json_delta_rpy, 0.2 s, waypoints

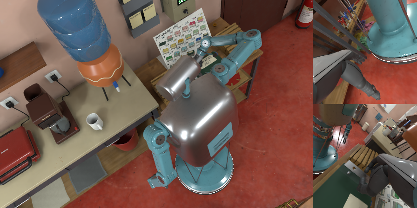R 352 -324 847, 0 0 -100, 19 98 0, 10, tips 18 29 107, 18 63 108, 6 45 63. L 104 322 407, -8 12 -99, -57 81 14, 96, tips 15 12 123, 21 -106 124, 4 -106 125. Base. Camera -406 408 2327, 45 -21 -87, -67 -72 -17

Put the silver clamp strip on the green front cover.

{"right": {"position": {"x": 0.2, "y": 0.1, "z": -1.7}, "rotation": {"roll": 0.1, "pitch": 0.0, "yaw": 0.1}, "grip": 0.00, "thumb": {"thumb_x": 0.7, "thumb_y": 9.1, "thumb_z": -4.4}, "index": {"index_x": 2.1, "index_y": -9.7, "index_z": -4.9}, "middle": {"middle_x": 0.0, "middle_y": 0.0, "middle_z": -0.1}}, "left": {"position": {"x": 0.2, "y": 0.2, "z": 0.0}, "thumb": {"thumb_x": 0.0, "thumb_y": -0.1, "thumb_z": 0.0}}, "base": {"forward": -0.1, "left": -0.1, "turn_left": 0.0}}
